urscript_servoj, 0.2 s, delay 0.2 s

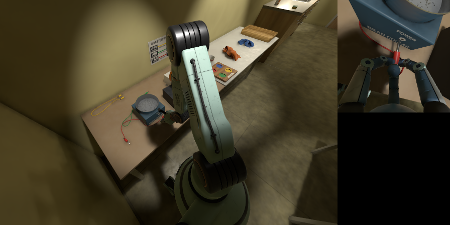R joints 26 39 142 -26 -44 93, 374 -128 59, 58 0 -82, -5 -100 -4, 14, tips 0 -7 139, 4 17 146, 18 -10 95. Torso joints 281. Base. Camera 25 161 772, 42 -40 -82, -68 -73 0
servoj([0.4535, 0.6813, 2.4842, -0.4490, -0.7693, 1.6209])
rq_move(231)
set_thumb([0.000, -0.007, 0.139])
set_index([0.004, 0.017, 0.146])
set_middle([0.018, -0.010, 0.095])
set_torso([0.281])
set_base([0.000, 0.000, 0.0000])

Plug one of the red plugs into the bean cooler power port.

servoj([0.3151, 0.6580, 2.4551, -0.1014, -0.6090, 1.6251])
rq_move(255)
set_thumb([0.000, 0.002, 0.133])
set_index([0.001, 0.003, 0.142])
set_middle([0.018, -0.010, 0.096])
